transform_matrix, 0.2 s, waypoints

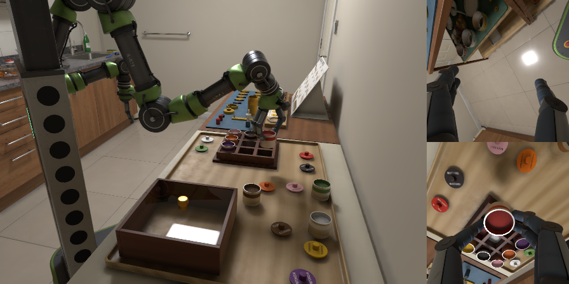R 466 -500 138, 0 0 -100, -100 6 0, 42, tips 0 -28 144, 12 31 146, -12 30 146. L 308 218 56, 57 0 -82, -82 0 -57, 126, tips 0 75 145, 12 -74 147, -12 -74 147. Base. Camera -215 -1165 510, 52 76 -40, 82 -57 1
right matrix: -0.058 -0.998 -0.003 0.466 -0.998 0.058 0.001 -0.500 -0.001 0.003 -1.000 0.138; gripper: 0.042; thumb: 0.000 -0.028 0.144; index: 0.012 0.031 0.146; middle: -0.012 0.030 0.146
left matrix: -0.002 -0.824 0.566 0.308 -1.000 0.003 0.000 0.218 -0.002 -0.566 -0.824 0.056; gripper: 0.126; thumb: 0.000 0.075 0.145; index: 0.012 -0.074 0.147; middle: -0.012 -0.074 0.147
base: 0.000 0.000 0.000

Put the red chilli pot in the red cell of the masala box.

right matrix: -0.057 -0.998 0.003 0.516 -0.998 0.057 0.005 -0.448 -0.005 -0.003 -1.000 0.143; gripper: 0.027; thumb: 0.000 -0.014 0.140; index: 0.012 0.018 0.143; middle: -0.012 0.017 0.143
left matrix: -0.003 -0.824 0.566 0.308 -1.000 0.003 -0.001 0.218 -0.001 -0.566 -0.824 0.056
